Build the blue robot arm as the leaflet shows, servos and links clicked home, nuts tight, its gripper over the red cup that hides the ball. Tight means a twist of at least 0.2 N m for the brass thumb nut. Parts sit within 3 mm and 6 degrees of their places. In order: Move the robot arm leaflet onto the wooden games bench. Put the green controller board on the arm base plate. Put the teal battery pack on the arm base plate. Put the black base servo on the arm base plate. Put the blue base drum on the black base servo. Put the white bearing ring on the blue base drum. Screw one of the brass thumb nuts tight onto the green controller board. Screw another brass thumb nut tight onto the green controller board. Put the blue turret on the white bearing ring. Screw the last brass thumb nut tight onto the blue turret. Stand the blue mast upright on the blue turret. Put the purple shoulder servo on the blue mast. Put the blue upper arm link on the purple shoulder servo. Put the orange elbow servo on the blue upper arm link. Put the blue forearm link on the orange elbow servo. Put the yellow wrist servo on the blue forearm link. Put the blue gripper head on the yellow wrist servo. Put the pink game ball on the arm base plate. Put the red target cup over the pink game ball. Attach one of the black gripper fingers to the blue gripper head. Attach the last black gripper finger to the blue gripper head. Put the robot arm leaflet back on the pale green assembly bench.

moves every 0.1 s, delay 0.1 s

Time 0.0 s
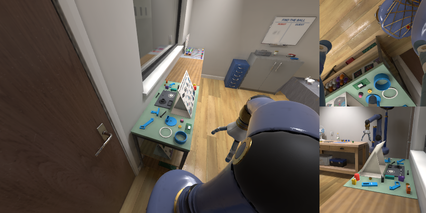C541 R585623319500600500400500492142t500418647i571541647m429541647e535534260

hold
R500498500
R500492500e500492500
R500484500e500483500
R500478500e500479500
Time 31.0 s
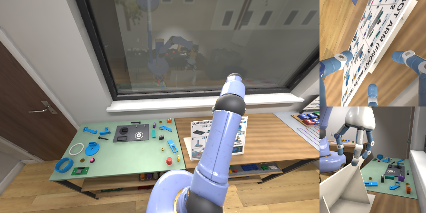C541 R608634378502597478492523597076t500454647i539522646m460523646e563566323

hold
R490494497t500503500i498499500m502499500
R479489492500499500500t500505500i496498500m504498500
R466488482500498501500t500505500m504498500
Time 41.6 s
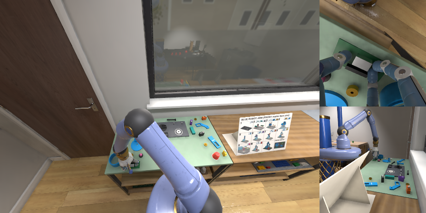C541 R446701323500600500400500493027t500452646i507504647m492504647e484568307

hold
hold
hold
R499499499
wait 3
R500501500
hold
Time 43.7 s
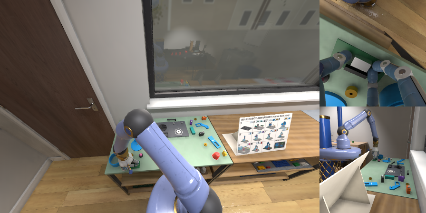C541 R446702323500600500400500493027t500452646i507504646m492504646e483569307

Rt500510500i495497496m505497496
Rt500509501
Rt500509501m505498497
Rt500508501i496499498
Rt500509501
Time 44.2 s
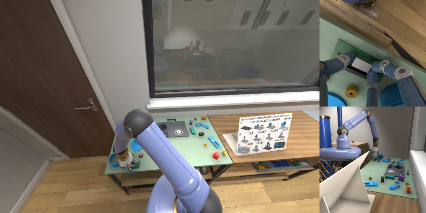C541 R446702323500600500400500493021t500459647i506502645m494502645e483569307

Rt500510500
R500501500
hold
hold
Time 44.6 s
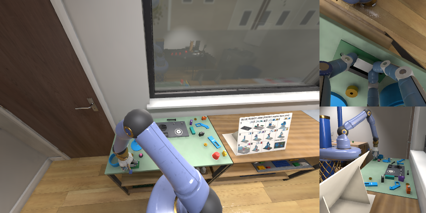C541 R446702323501600500400501494019t500463649i506505646m494505645e483569307

hold
R501489501
R504477504
R516475516
R529480529t500508499
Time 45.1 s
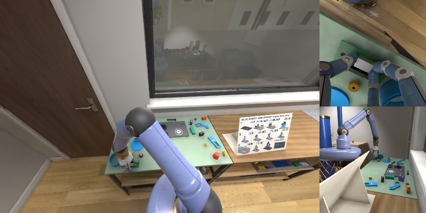C541 R447697323500600500400500494019t500463649i506505646m494505645e486565306

R537487538
R541492541t500509499
R542494542i492493495m507493495
R542495542i493492495m507492495
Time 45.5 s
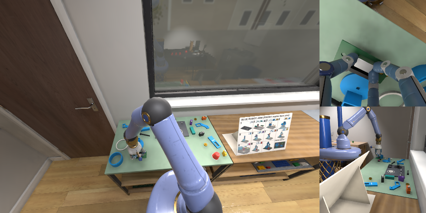C541 R462691338500600500400500494019t500463649i506505646m494505645e499561313

R543496543i494491495m506491495
R543496543i494491495m506491495
R543496542500499500500
R542495543
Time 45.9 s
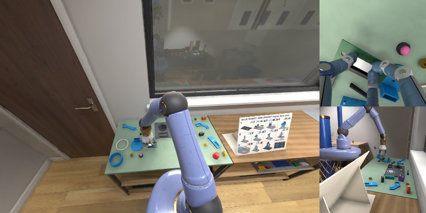C541 R480689357500600500400500493019t500462650i506503645m494503645e513561321

R542495543
R543496542
R543496543
R542496542
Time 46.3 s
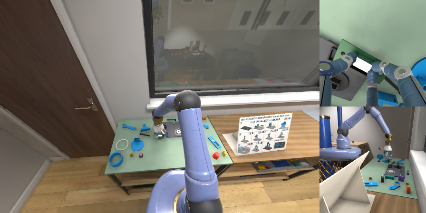C541 R499687376500600499400500492019t500462650i506503645m494503645e527565328

R542496542
R543496542
R542496542
R539496540
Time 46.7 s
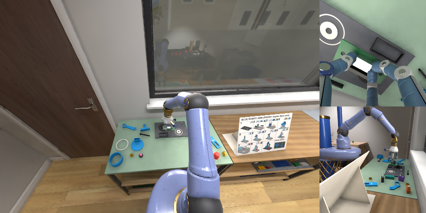C541 R518685394500600499400500492019t500462650i506503645m494503645e537572334

R535498535
R532500531
R526503526
R520507520
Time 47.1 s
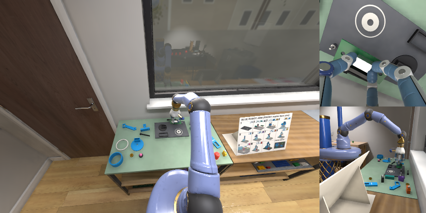C541 R533684410500600499400500492019t500462650i506503645m494503645e544583340

R512511512
R504513505
R500509501
R500503500501499500500
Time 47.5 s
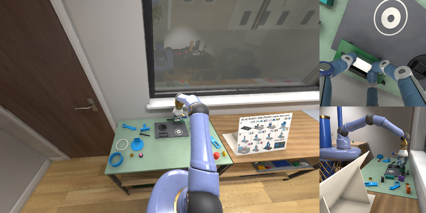C541 R539689416500600499400500492019t500461650i506503645m494503645e546592343

hold
R500499500501500500500
hold
hold
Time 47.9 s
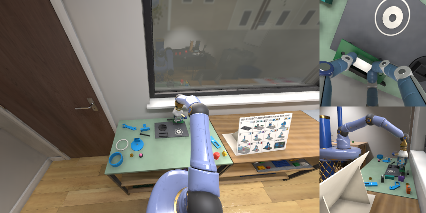C541 R539690416500600500400500492019t500461650i506503645m494503645e546592343

R499502497499500496500
R499505495499500493500
R499505495499500493500
R500503497500501494500
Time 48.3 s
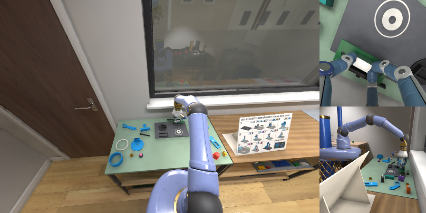C541 R539691415505600499400505492019t500461650i506503645m494502645e544591343

R500502498
R499500499500500499500
hold
hold
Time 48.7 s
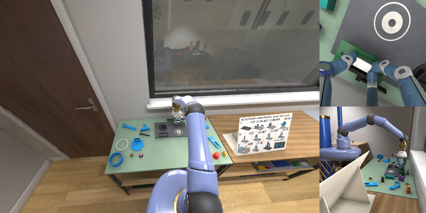C541 R539692414511599499401511492019t500461650i506503645m494502645e541591343

R500500500
R500502500499499500500
R500504500
R500505500
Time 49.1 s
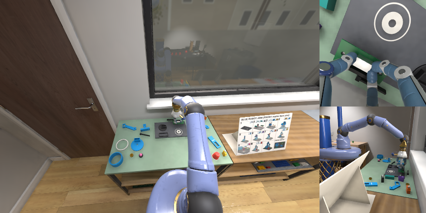C541 R539692414511599498401511491019t500461650i506503645m494502645e541592343

R500505500
R500505500
R500504500
R501504500
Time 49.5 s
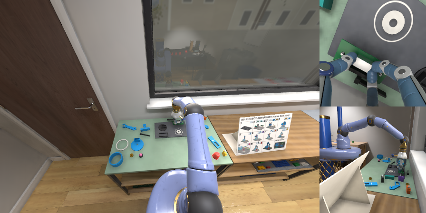C541 R539695414511599498401511491019t500461650i506503645m494502645e541594344

R501504500
R500505500
R500504499
R500503499
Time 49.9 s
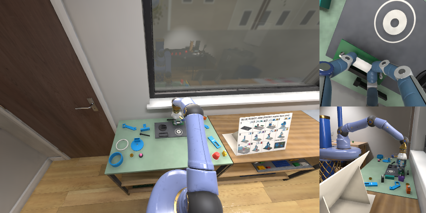C541 R539696414511599499401511491019t500461650i506502645m494502645e541595344

R500500500
hold
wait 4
Rt500488500i502501502m499502502
Ri504502503
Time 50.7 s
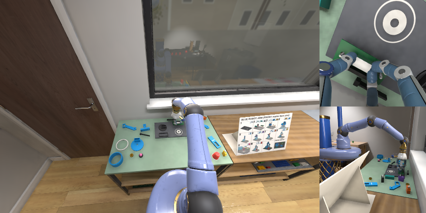C541 R539696414511599499401511491019t500461650i506502645m494502645e541594344

Rt500487500i502502502
R500500500t500490498i500501500m500502501
Ri499500499m499503502
Rt500493497i498500498m499504502
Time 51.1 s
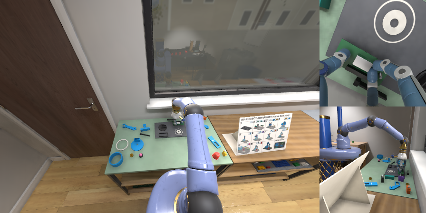C541 R539696414511599499401511491030t500448650i508503647m494503646e541594344

Rt500491498i499500499m498505502
Rt500491499
R500501500t500495500m497504502
Rt500502502m496503502
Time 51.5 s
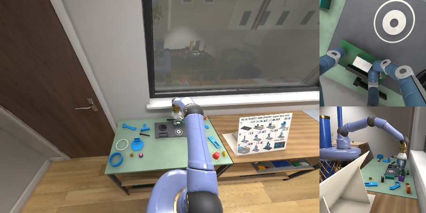C541 R539696414511599499401511492037t500438647i508504646m494505647e541594344

Rt500506501m495502502
Rt500506501m495501502
Rt500509500m495500502
Rt500510501m495499502
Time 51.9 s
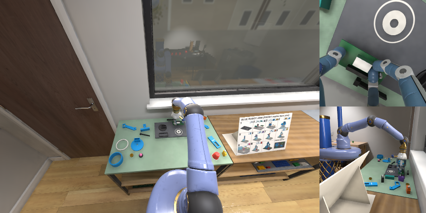C541 R539696414511599499401511491035t500442648i508504646m493505647e541594344

R500498500t500509500m495499501
R499490500t500501500m496499501
R498482501t500496499m499500500
R498479500t500497499i499500500m503500499
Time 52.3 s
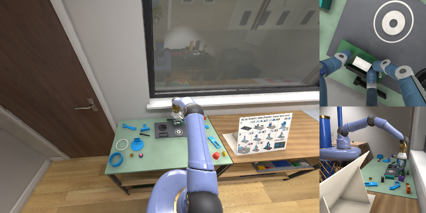C541 R539694414511599499401511491030t500451649i508504646m489503648e541593344

R498482500t500500499i499500501m504501499
Rt500502499
Rt500502499
R500500500
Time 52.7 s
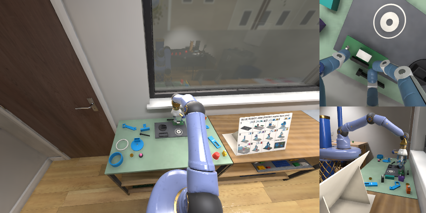C541 R538687414511599499401511491029t500449648i507504647m492504647e541589342

hold
R503497499t500516500i520512500m480511500
R509493496500500501500t500514500i524514500m477514500
R519490491500499502500
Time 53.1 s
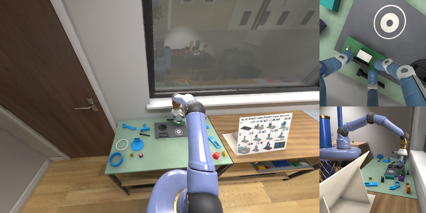C541 R539687414511599499401510491036t500459647i516509647m484509647e541589342

R531490485500498503500
R538492482500498504500
R542493480500498504500
R541495480500498504500m499500500
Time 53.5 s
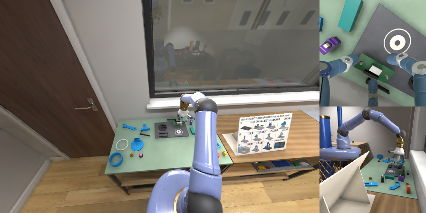C541 R553683407506600499401506489055t500464647i531517647m470518647e550581338

R537497481500498504500
R532500485500498503500
R526504488500499502500
R518508491500499502500
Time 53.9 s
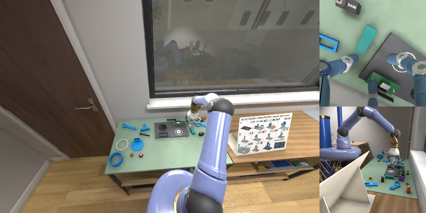C541 R568682400501600500401501486055t500464647i531518647m469518647e562576332

R509511495
R502510499
R499506500
hold
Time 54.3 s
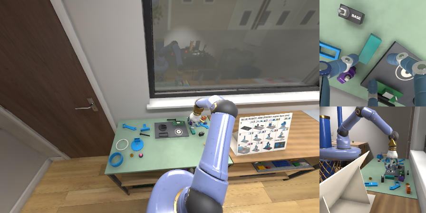C541 R572686398499600500401499485055t500464647i531518647m469518647e566578331

R500500500
hold
R501504500
R503513497
R505520496
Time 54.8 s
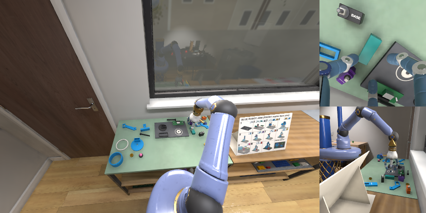C541 R572687398499600500401499485055t500464647i531518647m469518647e566579331

R504522497
R502520498
R501516499
R500510500
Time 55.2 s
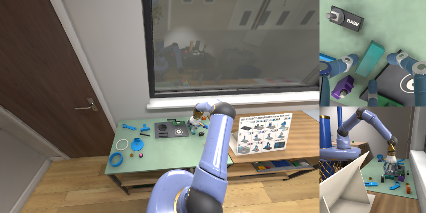C541 R573696396499600500401499485055t500464647i531518647m469518647e567583333

R500504500
hold
hold
R500500500
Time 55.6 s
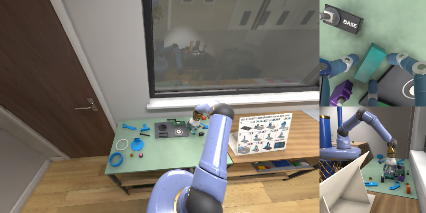C541 R573699396499600500401499485055t500464647i531518647m469518647e568585334

Rt500505500i495497500m504497500
Rt500511500i490495500m509495500
Rt500513500i488494500m511494500
Rt500513500i488493500m511494500
Rt500502499i498498499m509494499
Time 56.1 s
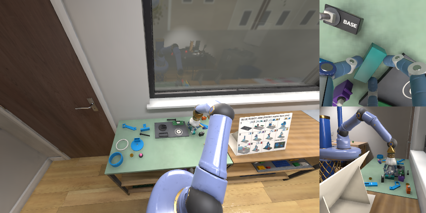C541 R573699397499600500401499485039t500473647i524514647m476514647e568585334

Rt500507496i494494496m506494496
Rt500513493i487490491m511490492
Rt500519491i482487489m514488490
Rt500518493i484488491m515489491
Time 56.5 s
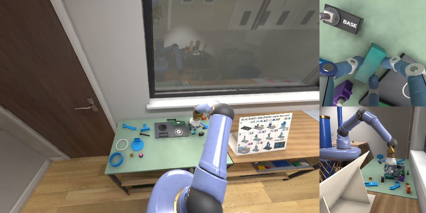C541 R573699396499600500401499485031t500473647i519513646m482513646e568585334

Ri490489494m512489493
Ri494489496m509489495
Ri495488496m506489496
hold
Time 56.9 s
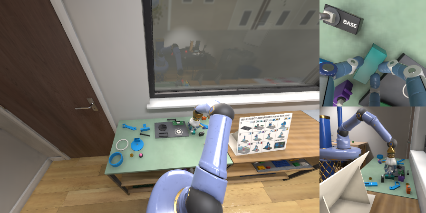C541 R573699396499600500401499485024t500474647i512512643m488512643e568585334

R500495500i495487495m505488495
R499484500
R492476498500505500500
R476476496500515500500t500519492i496486495m504487495
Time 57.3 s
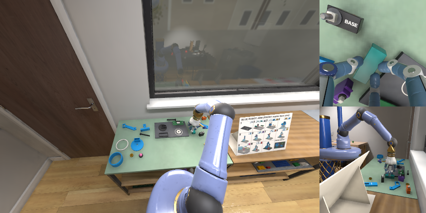C541 R573696396499600500401499485024t500473647i512512644m488512644e567583333

R462483494499523500500
R457489494499528500500t500518493i491490494m508491494
R458493494499530500500
R460495494500531500500
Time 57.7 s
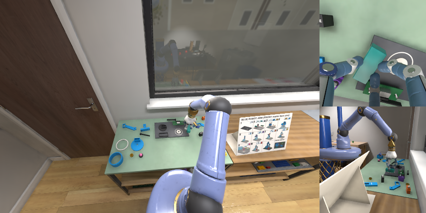C541 R559689394499600500401499517024t500473647i512512644m488512643e558574332

R461497494500532500500
R463497494500532500500
R464497494499531500500
R462497494500532500500
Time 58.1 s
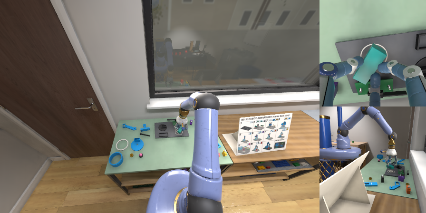C541 R542687392500600501420499560023t500474647i511512643m489512643e544569331

R462498494500531500500
R462498494500530500500
R463498494500528501500
R465499494500524501500
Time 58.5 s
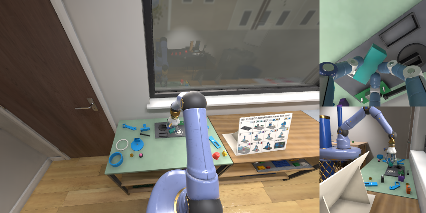C541 R525686389500600501456499590023t500474647i511512643m489512643e530567330

R467501495500521500500
R471505496500516500500
R478508496500511500500
R490511498500506500500
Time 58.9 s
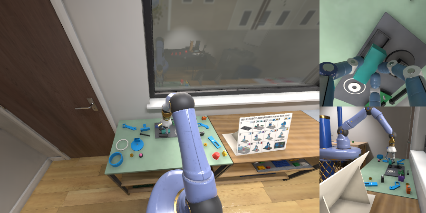C541 R511687387500600502487498599023t500474647i511512643m489512643e520567329

R497511500
R500506500
R500501500i493488494m506490495
hold
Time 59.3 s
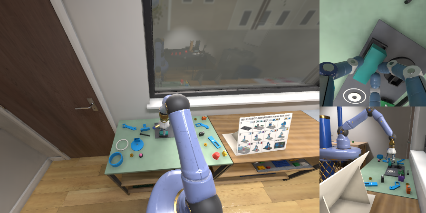C541 R508691386500600502492498600023t500474647i511512643m489512643e517570330

hold
R500502502496499500500
R499505504493499500500
R500505504493500500500
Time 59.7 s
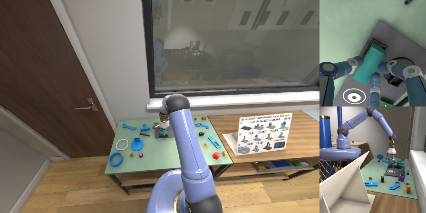C541 R508692387500600500492500600023t500474647i511512643m489512643e517571331

R500503502494500500500
hold
hold
hold
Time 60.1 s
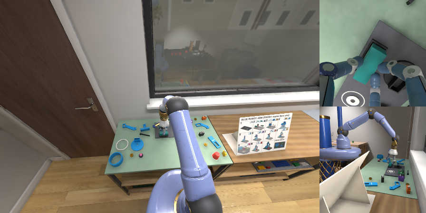C541 R508693388500600491491509599023t500474647i511512643m489512643e518576334

R500500500
R500502500
Rt500518492i494487494m505489496
hold
hold
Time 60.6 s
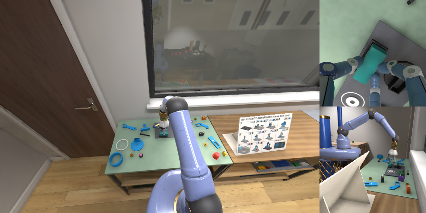C541 R508694388500600491491509599023t500474647i511512643m489512643e517576334

R500500500
R500502500
R500503500
R500504500
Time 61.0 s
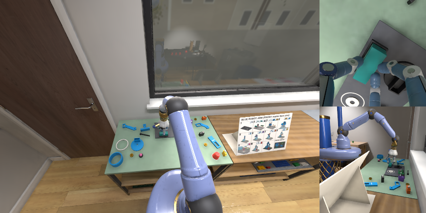C541 R508695388500600491491509599023t500474647i511512643m489512643e517577334

R500504500
R500504500
R500504500
R500504500
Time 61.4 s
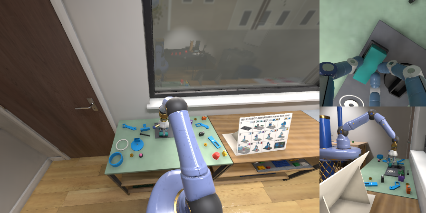C541 R508696388500600491491509599023t500473647i511512643m489512643e517578335

R500504500
R500500500
hold
Ri495487495m504489496
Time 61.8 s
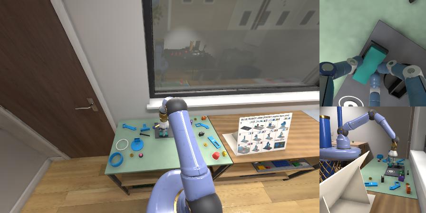C541 R508697388500600491491509599023t500473647i510511643m489511643e517578335

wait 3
Rt500514494i497490496m503492497
Rt500505498i499497499m501497499
Rt500499500i501500500m499500500
Rt500499500i501501500m499501500
Rt500499500i502501500m498501500
Rt500498500i502501500m497501500
Rt500495499i508503501m491503501
Rt500491500i516505503m485505503
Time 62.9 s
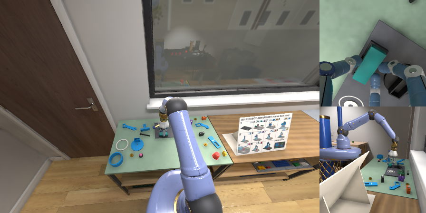C541 R508697388500600491491509599028t500470647i512513643m488513643e517578335

Rt500495500i515504503m486504503
Rt500499500i511503502m489503502
Ri506501501m494501501
hold
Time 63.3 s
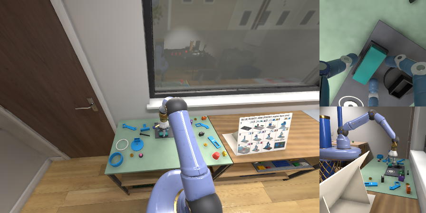C541 R508697388500600491491509599052t500463647i527517646m473517646e517578335

hold
hold
R500491500
R500482501
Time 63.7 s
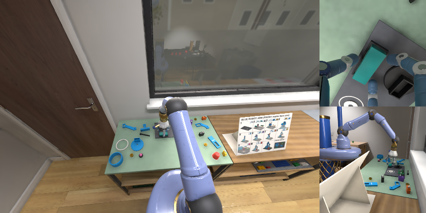C541 R508697388500600491491509599054t500464647i530518646m470517646e517578335

R501479502
R501480502
R500488501m499500501
hold
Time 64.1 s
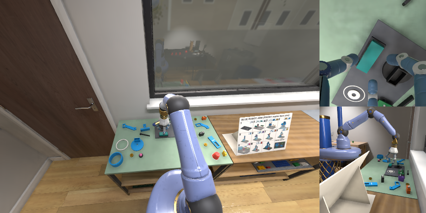C541 R508688388500600492491508599054t500464647i530518646m470517646e518574333

hold
hold
hold
R511495500500506499500t500503500i498499501m503499500
R522490499500515498500t500509500i494496501m508496500
